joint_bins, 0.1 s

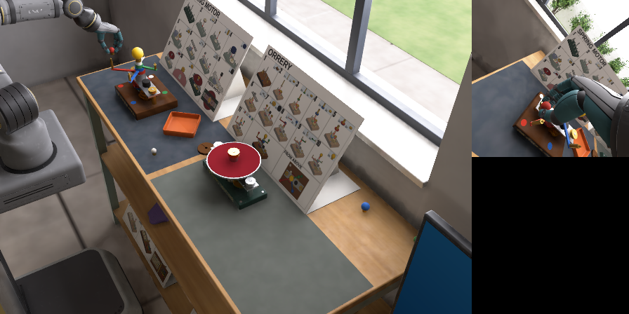R joints 72 -59 95 103 55 42 11, 425 323 162, 0 1 -100, 100 3 0, 11, tips 13 25 104, 20 50 105, 5 49 105. Torso joints 523. Base. Camera 1 -1200 1043, 38 64 -66, 86 -51 0

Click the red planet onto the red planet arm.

127 127 126 130 129 129 128 0 128 128 128 128 128 128 128 128 128 128 128 128 128
